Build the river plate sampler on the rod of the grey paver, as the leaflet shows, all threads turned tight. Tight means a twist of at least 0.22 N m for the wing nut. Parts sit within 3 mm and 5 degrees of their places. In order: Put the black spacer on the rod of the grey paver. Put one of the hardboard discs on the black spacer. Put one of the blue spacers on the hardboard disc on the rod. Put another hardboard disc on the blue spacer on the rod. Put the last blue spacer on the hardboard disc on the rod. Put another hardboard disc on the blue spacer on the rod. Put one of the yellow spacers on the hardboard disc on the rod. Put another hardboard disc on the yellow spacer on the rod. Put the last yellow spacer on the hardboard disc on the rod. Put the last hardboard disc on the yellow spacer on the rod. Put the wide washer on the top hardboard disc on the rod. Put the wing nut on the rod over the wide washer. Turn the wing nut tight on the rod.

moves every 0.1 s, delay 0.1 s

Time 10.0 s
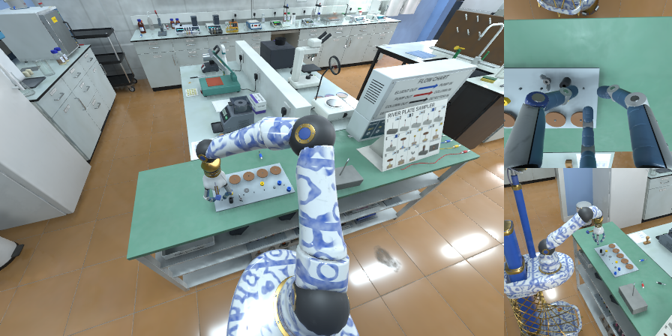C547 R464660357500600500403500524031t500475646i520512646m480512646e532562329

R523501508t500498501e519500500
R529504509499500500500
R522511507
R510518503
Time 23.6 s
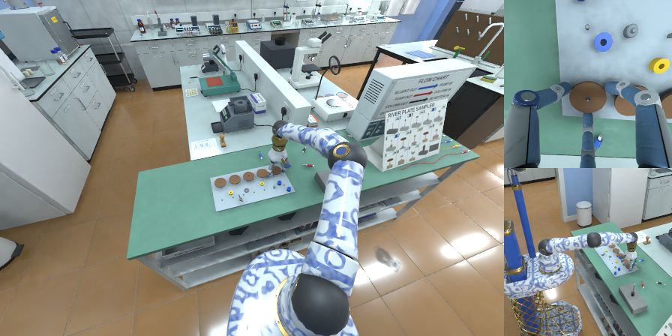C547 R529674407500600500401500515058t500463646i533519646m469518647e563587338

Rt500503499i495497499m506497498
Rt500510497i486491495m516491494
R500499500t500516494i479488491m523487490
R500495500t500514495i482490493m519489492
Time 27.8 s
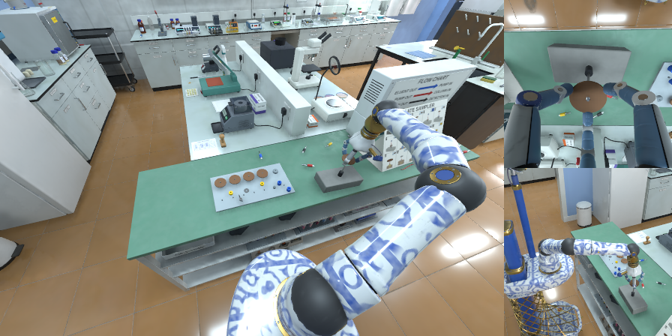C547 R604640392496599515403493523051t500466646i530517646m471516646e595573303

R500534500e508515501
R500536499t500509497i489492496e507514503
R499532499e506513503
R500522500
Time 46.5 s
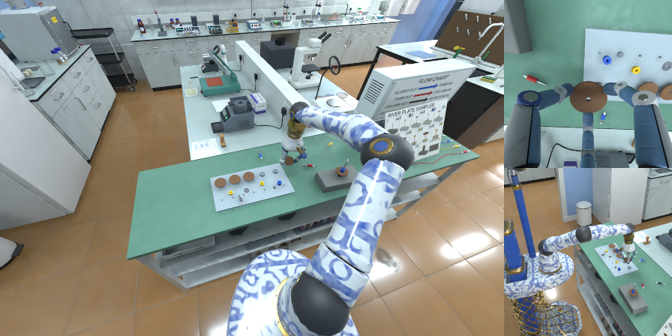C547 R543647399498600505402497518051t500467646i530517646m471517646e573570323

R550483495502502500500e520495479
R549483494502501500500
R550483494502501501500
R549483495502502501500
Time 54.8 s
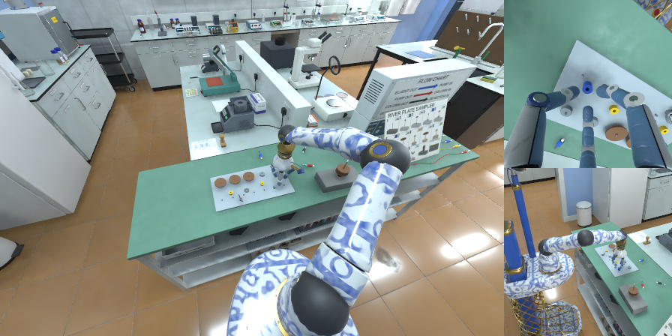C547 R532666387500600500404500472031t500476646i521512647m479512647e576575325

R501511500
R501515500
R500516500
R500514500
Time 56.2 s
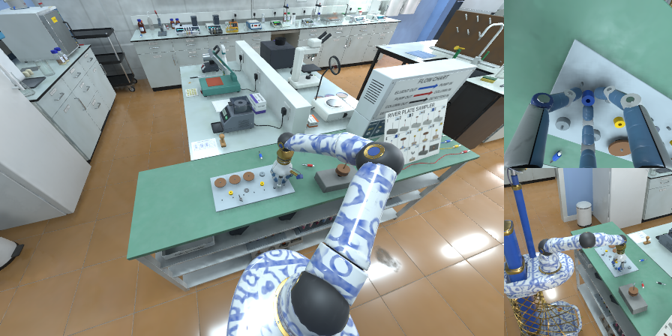C547 R532675387500600500404500472022t500481646i516510647m483510647e576578327

Rt500502500i498499500m502499500
Rt500503499i496498498m503498498
Rt500506497i491495495m508495496
R500497500t500509496i488493493m512493494
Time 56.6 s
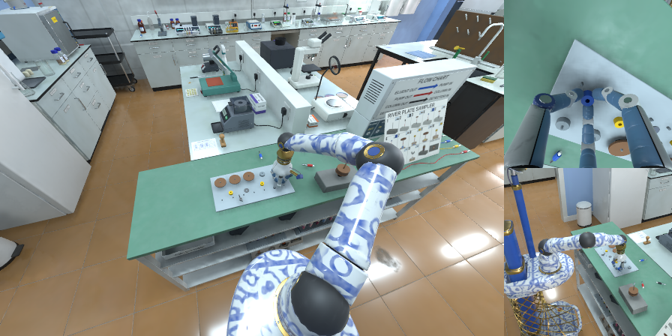C547 R532675387500600500404500472017t500483646i514508646m485509646e576578327

R500493500t500507497i490494495m510494495
R500484500
R501473500m509495495e501489493
R507465500500501500500i492496496e504486489
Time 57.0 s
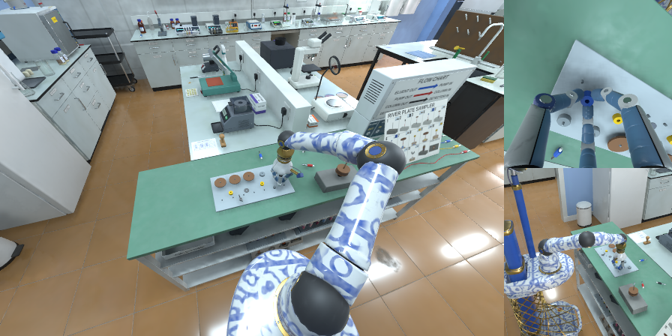C547 R532671387500600500404500472014t500484645i512507645m486508645e575577326

R519459502500504500500t500506497m508496496e507484484
R531461503500507500500
R542468503500509500500i493496496
R548473503500509500500
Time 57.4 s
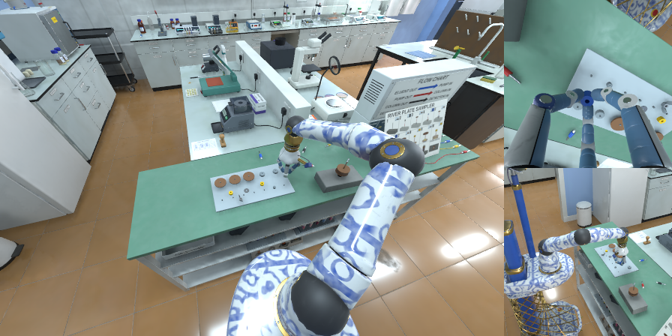C547 R540655387500600501403500478014t500484645i512507645m486508645e578570319

R549475503500510500500
R549475504501510500500e513498485
R549475504501510500500i491496496m508495496
R549476503500510500500
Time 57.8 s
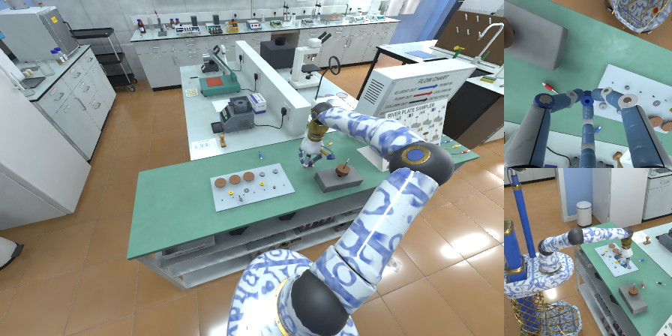C547 R561643389499600502400500492014t500485645i513507645m487508645e584567311

R548476503500510500500
R549479504500510500500
R552484504501510500500
R552491503501510499500e509512502
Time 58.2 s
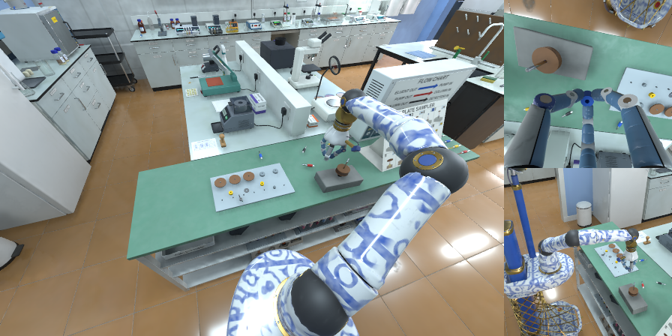C547 R582633391498600502400498507014t500485645i512507645m486508645e587567308

R549496503500510499500
R538503503500508499500
R521509502500505499500
R508509500501503499500
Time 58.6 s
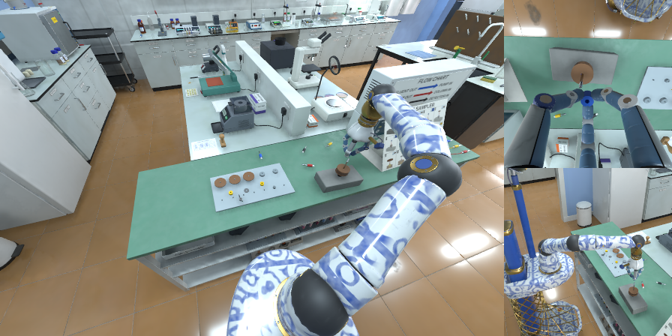C547 R602631392498600503402498521014t500485645i512507645m486508645e589573310

R503505500i493496496
hold
hold
hold
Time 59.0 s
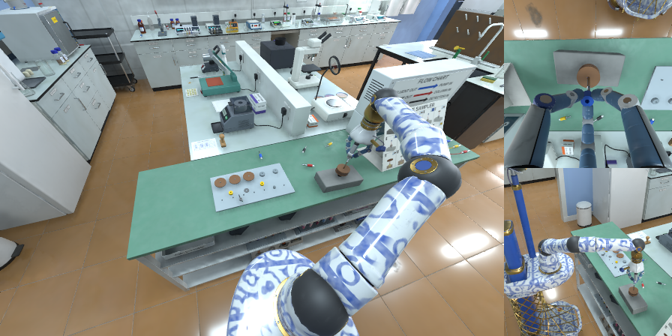C547 R604633392499600504403498523014t500485645i513507645m486508645e590574310

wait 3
R499501500500500499500
R499503499501500498500
R499504499
R499504499501501499500
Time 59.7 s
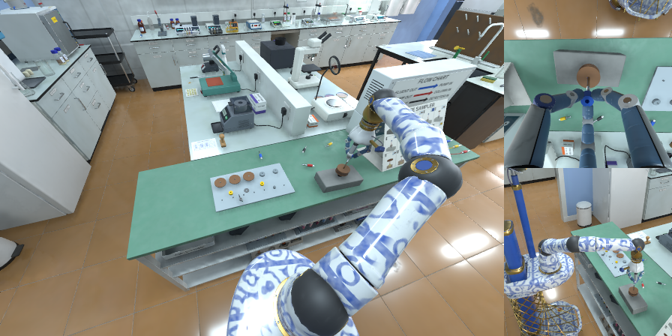C547 R604634392501600504403500523014t500485645i513507645m486508645e591573309

R499504500
R500503500
hold
hold
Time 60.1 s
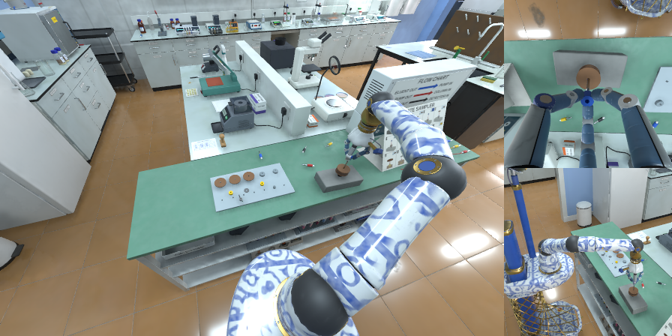C547 R604636392502600505403501524014t500485645i513507645m486508645e591573309

hold
R500505500
R500512499
R500520499
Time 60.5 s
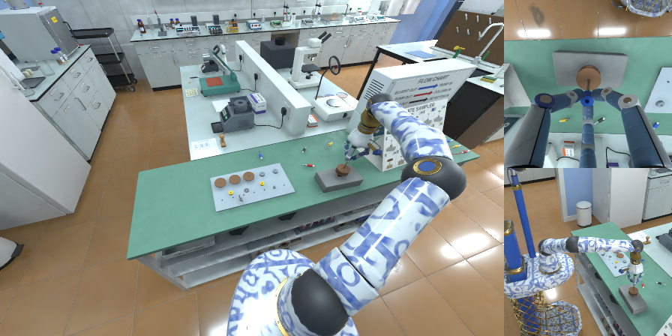C547 R604638392502600505403500524014t500485645i513507645m486508645e591573309

R500526500
R500526500500499500500
R499522500
R500515500
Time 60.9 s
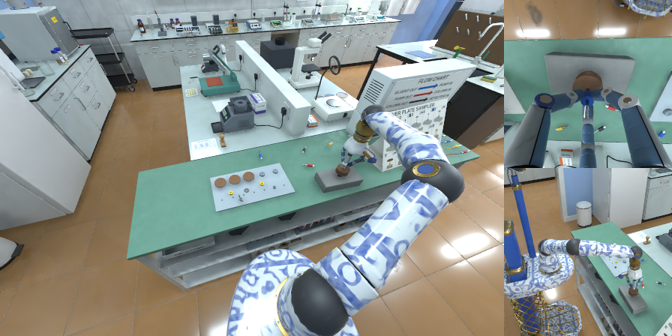C547 R604648392502600505403500523014t500485645i513507645m486508645e593576309

R500509500e504506500
hold
hold
hold
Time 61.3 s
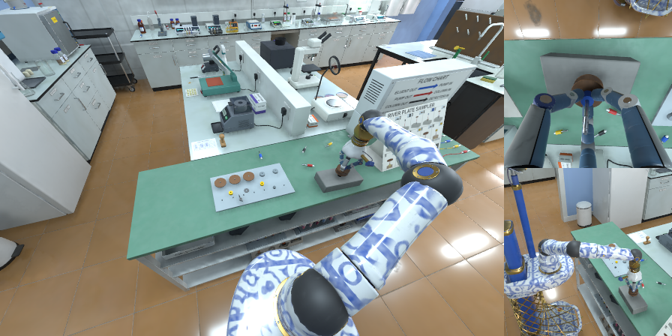C547 R604652392502600505403500524014t500485645i513507645m486508645e594578309

hold
Rt500505498i494497498m507496497
Rt500502499i498499499m502499499
R500498500t500499500i501500500m499500500
R500497500t500499500i501501500m499501500
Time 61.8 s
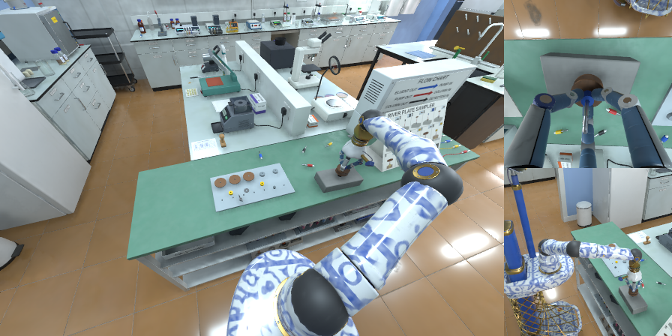C547 R604651392502600505403500523016t500484645i513508646m486508646e594578309

R500492500t500498500i501501500m499501500
R500484500t500498500i502501500m498501500
R499470499t500494500i506503500m495503500
R496460500t500488500i511506500m490506500
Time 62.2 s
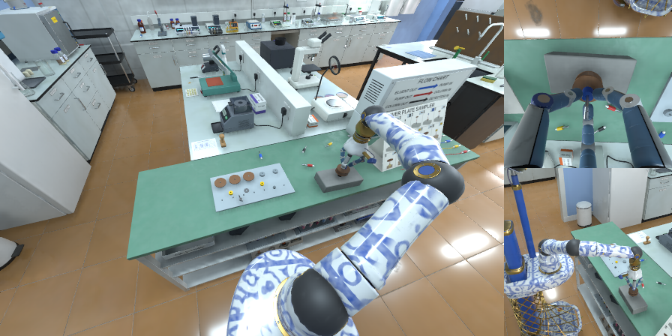C547 R604646392502600505403500523020t500481646i515509646m484509646e593577309

R481464501t500483501i515509501m486508501
R465476502t500482501i517510501m484509501e489486501
R453490503499499501500
R448502503m493504500
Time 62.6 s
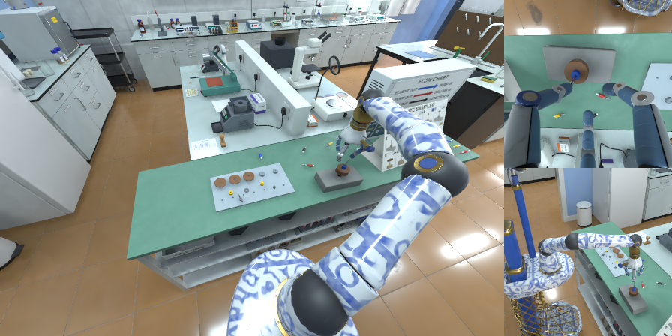C547 R593633393502600505403501523058t500462647i532518647m469518647e589570308

R447509503499499500500
R447511502499499501500t500499500
R447511502499498501500e489498510
R448512502
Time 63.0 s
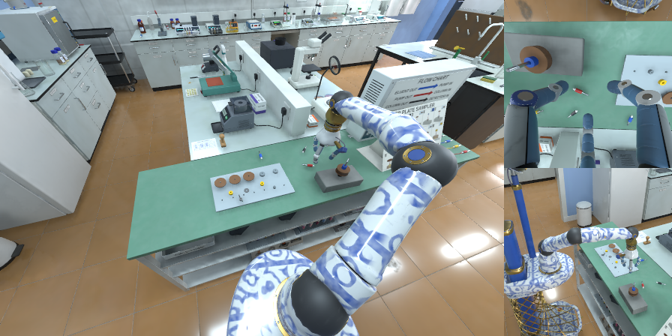C547 R570637393502600504402501522067t500458647i536521647m464521647e583566311

R447512503
R447512503499499501500
R447512502
R447512502500499501500e482505517
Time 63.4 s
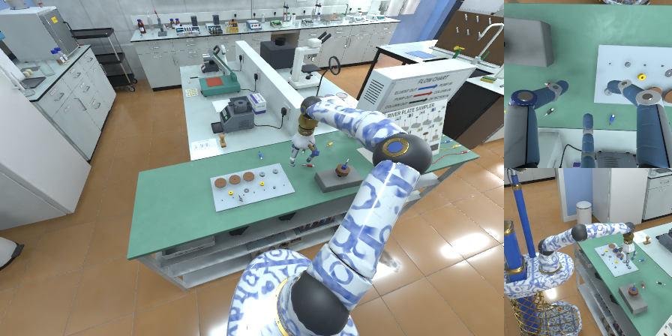C547 R547643395501600502402501520067t500458647i536521647m464521647e576565317

R447511502500498501500e480507518
R448512503e477508519
R448512502499499501500e475508519
R447512502499499501500e472510520
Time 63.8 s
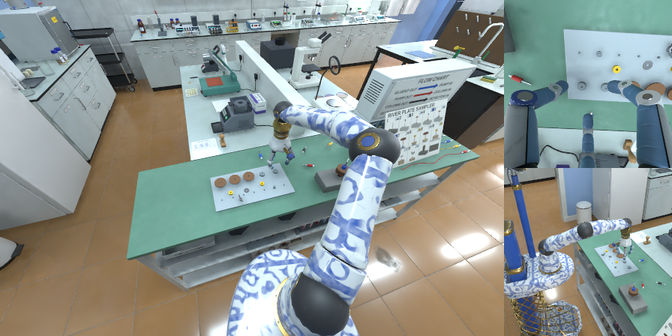C547 R525648396501600502402501518067t500458647i536521647m464521647e566568325

R447512502500498500500e470511519
R449513502
R455518502500499501500
R464524502499499501500
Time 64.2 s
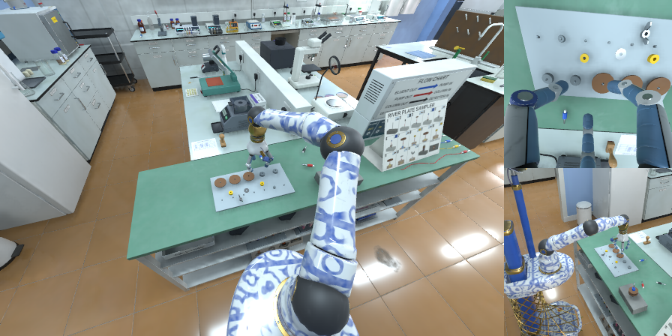C547 R502653396501600501401501516067t500458647i536521647m464521647e553572334

R479523501
R492518500
R500509499
hold
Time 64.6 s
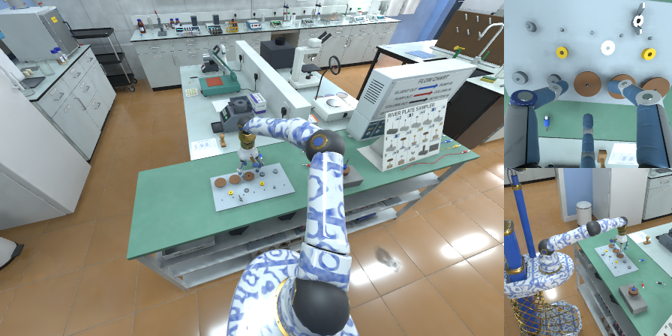C547 R494662397500600499401501516067t500458647i536521647m464521647e546578339

hold
hold
R500500500500499500500
hold
hold
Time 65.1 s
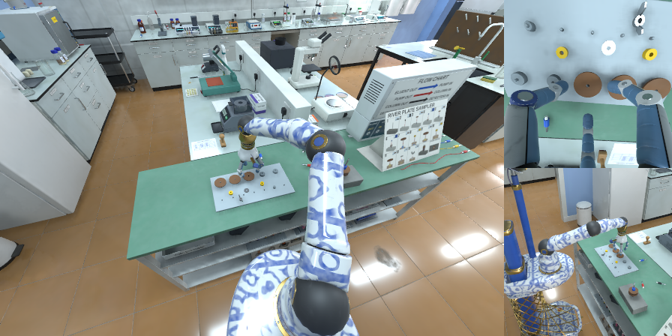C547 R494663397500600500401500515067t500458647i536521647m464521647e546578339

hold
R500504500
R501509500
R501514500
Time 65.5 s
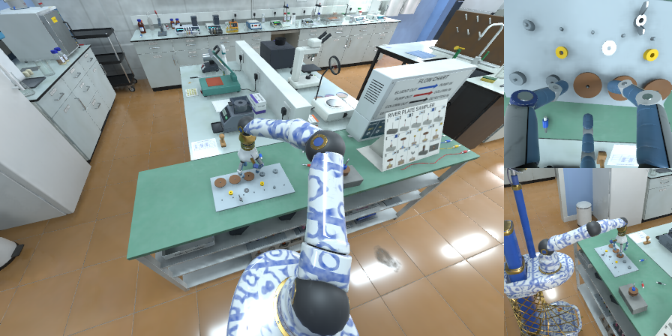C547 R494664397500600500401500515067t500458647i536521647m464521647e546579339

R500518500
R500519500e502511505
R500517500
R500512500
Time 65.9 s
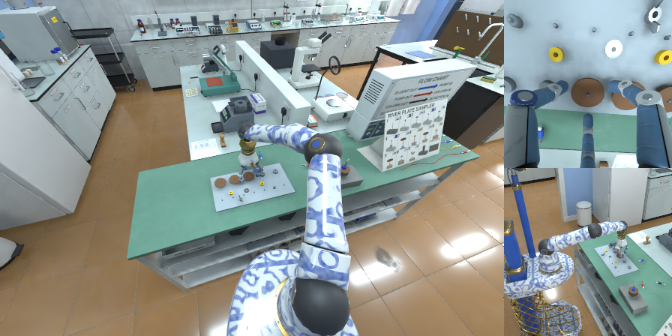C547 R495672397500600500401500515067t500458647i536521647m464521647e546583340

R500507499
R500503499
hold
hold
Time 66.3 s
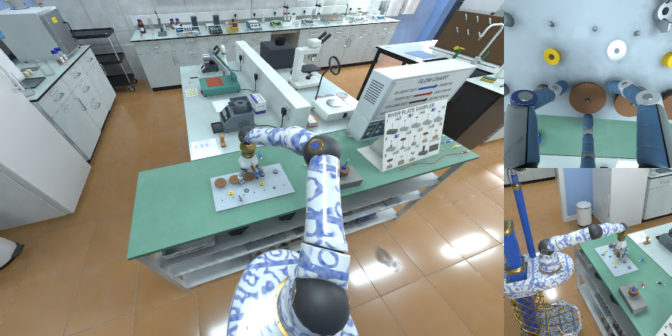C547 R494675397500600500401500515067t500458647i536521647m464521647e546584341

Rt500503500i497499500m502499500
Rt500505500i495497500m504497500
Rt500505500
R500500500t500505500i495497500m504497500
Rt500505500m505498500
Rt500506499i492496498m508496498
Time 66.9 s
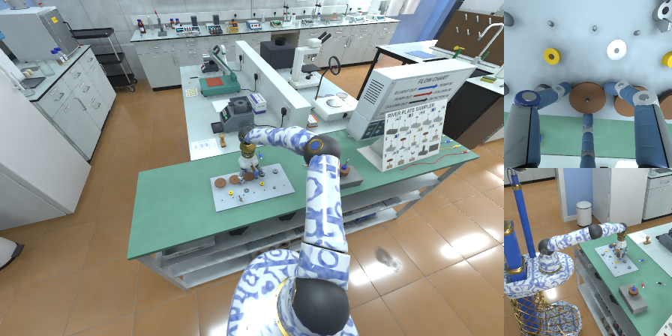C547 R494675397500600500401500515057t500464647i531518647m468518647e546584341

Rt500511497i485491495m515492495
Rt500514495i482489493m518490493
R500499500t500511496i485491494m514492495
R500495500t500509497i488493496m512493496
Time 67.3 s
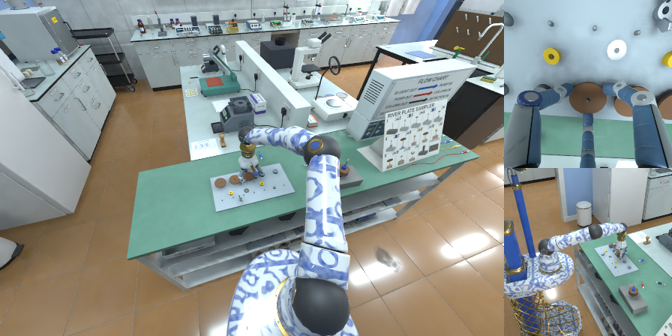C547 R494675397500600500401500515051t500466646i529517646m470517646e546585341

R500489500t500508498m511494497
R501479500i489494497
R503470500
R515465500501500500500
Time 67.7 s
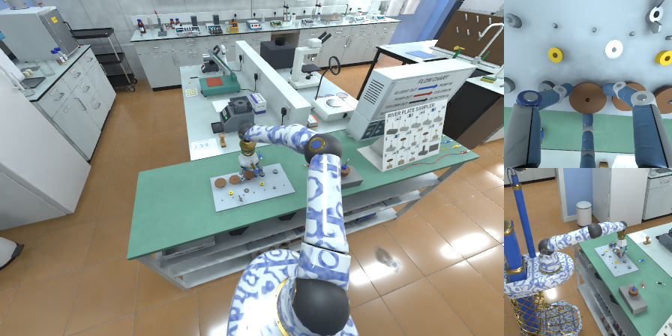C547 R495670397500600500401500515052t500466646i529517646m470517646e547582340

R528463499e522481485
R541470498501501501500
R549480498501502501500t500508498i490494497m510494497
R552485498502502501500
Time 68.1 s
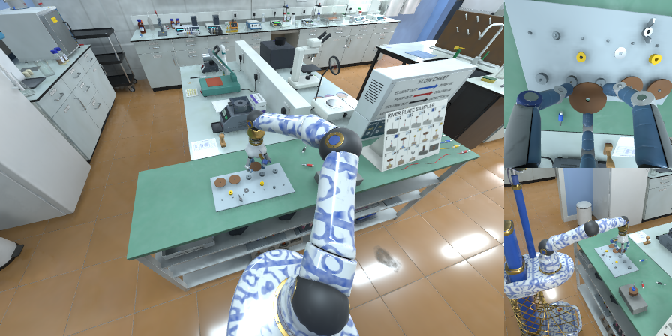C547 R506655396500600502401499515052t500466646i529517646m470517646e555573334

R552485497
R552485497501501500500m510495497e529492479
R552485498501501500500e528494479
R553486498502501501500e526494479
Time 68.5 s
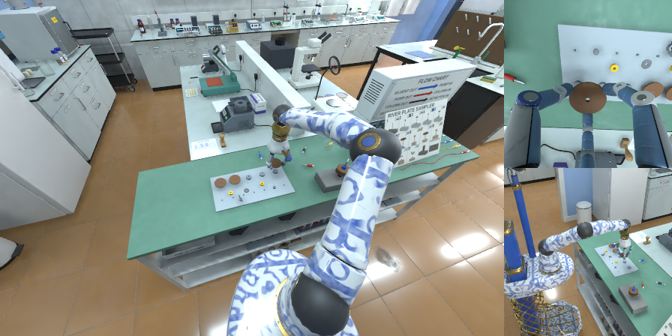C547 R528648395499600505402498518052t500466646i529517646m470517646e568567324

R552486498502501501500e523494478
R553485497502502500500e521496479
R553485497e519498481
R552486497501501500500e518500482
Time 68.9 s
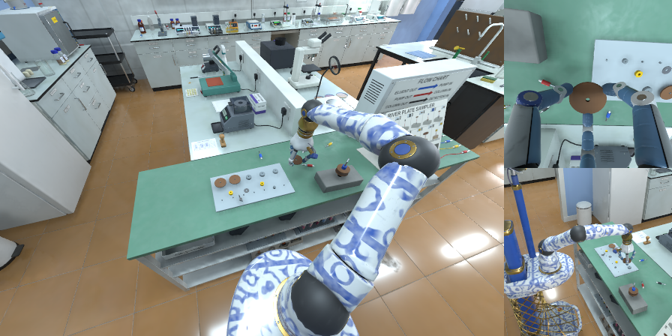C547 R551642394497600508402496519052t500466646i529517646m470517646e579565314

R552486498502501501500e517502483
R552486498502502500500e516503485
R552487497502502500500
R552490497
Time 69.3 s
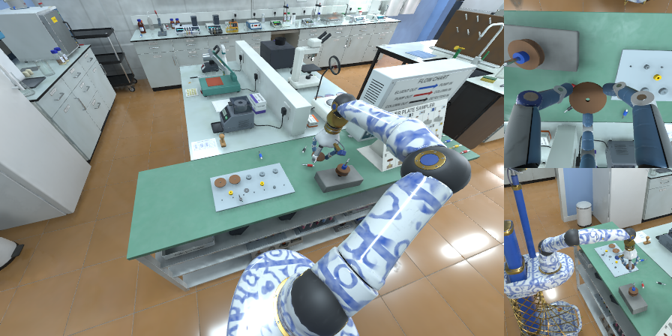C547 R573636394496599511402494521052t500466646i529517646m470517646e587566307

R553493497501501500500
R551497498502501500500
R544501498502501500500
R529506498
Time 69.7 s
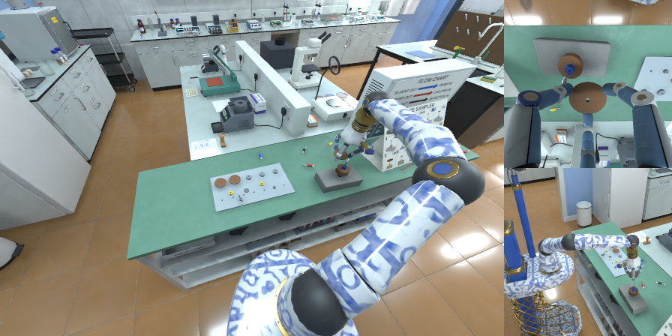C547 R596633393495599513403492522052t500466646i529517646m470517646e592569303

R514509499501501499500e507508497
R505507500
hold
hold
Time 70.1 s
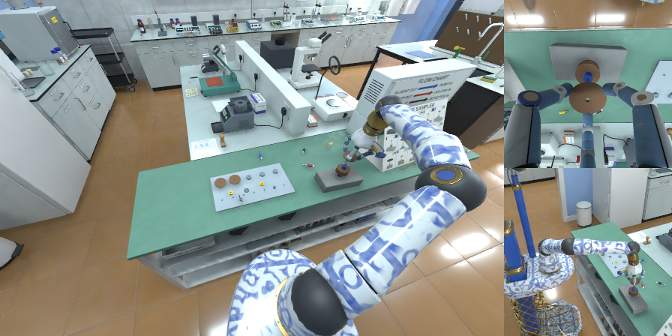C547 R604635392496599515403492523052t500466646i529517646m470517646e595573303

hold
hold
Ri491493497
hold
hold
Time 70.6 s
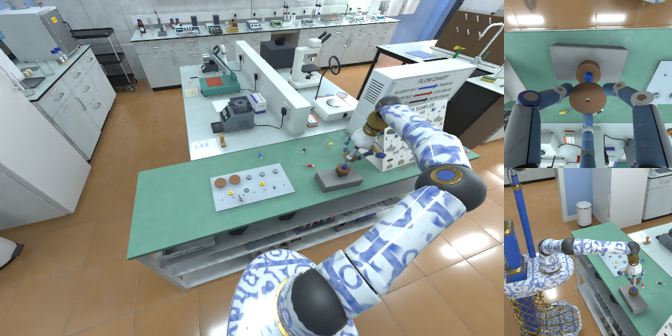C547 R604636392496599515403493523052t500466646i529517646m470517646e595573303

R500503499
R500506499499500500500
R500506499
R499505500
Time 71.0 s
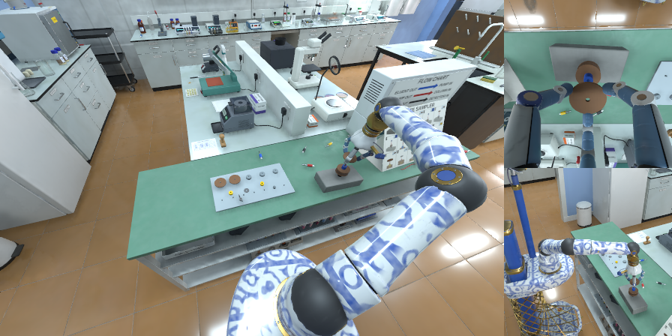C547 R604637392496599514403493523052t500466646i529516646m470517646e595573303

hold
hold
hold
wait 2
R501507499
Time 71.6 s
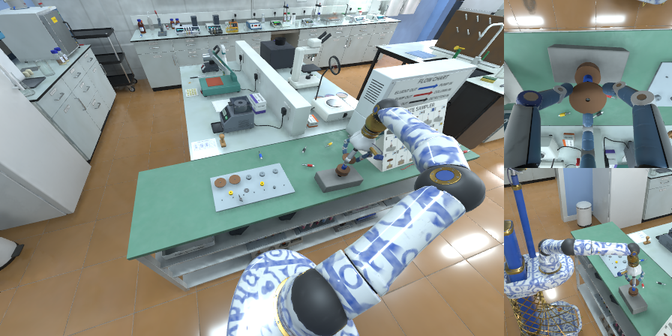C547 R604638392496599514403493523052t500466646i529516646m470517646e595573303

R501514499i490494497m509494498
R500521499
R499524500
R500519500
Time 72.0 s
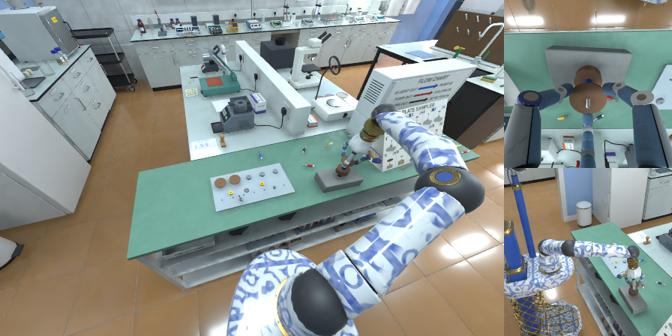C547 R604644392496599514403493523052t500467646i529516646m469517647e597575303

R500511500t500506498i492496497m510495497
Rm509495497
R499501500t500505498
Rt500506498m510495497
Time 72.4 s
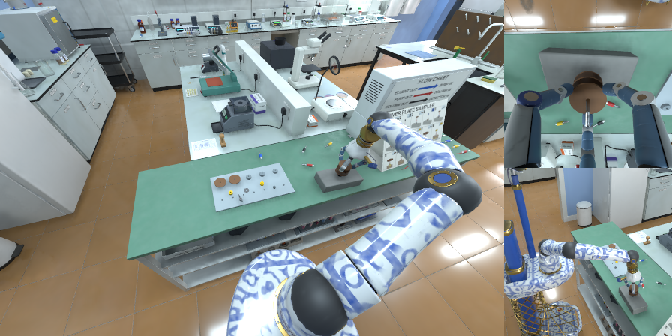C547 R604649392496599514403493523052t500466646i529516646m469517647e597577303

Rt500508498i490495497m512494496
Rt500507498i491495497m510495497
Rt500502499i497498499m503498499
R500499500t500499500i501500500m499500500
R500498500t500499500i501501500m499501500
R500497500t500498500i502501500m499501500
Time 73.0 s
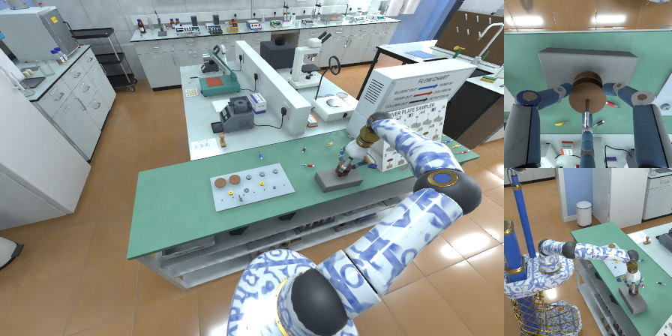C547 R604649392496599514403493523053t500465646i529516646m468517646e597577303

R500496500t500497500i502501500m498501500
R500494500t500496500i503502500m496502500
R500493500i504503500m497502500
R500494500t500498500
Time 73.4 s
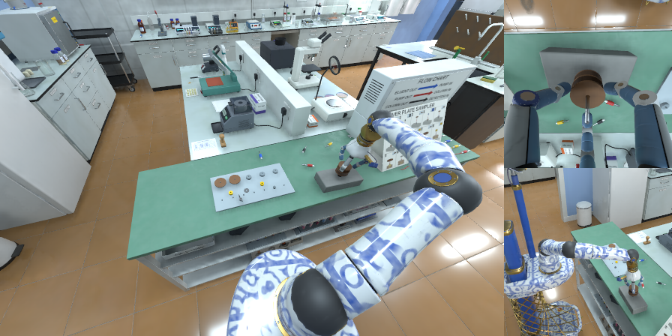C547 R604648392496599514403493523059t500462646i532518646m466518646e597576303

R500496500m500502500
hold
Rt500499500m500501500
Ri501500500
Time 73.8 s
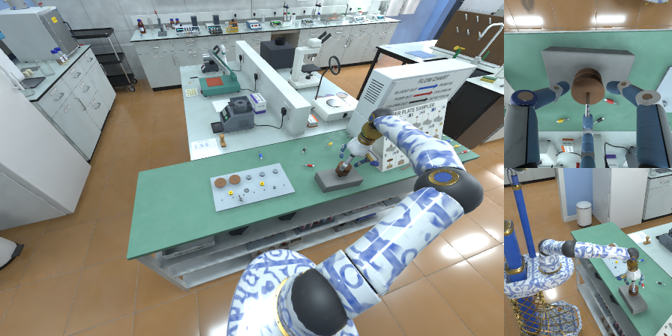C547 R604646392496599514403493523065t500460646i535520646m465520646e597575303

R500499500t500502500i498499500m502499500
R500492500t500508500i493496500m507496500
R499483500t500511500i490494500m510494500
R493471499t500511500i490494500m510494500e494489498
R484465499t500505500i496498500m504498500e491485498
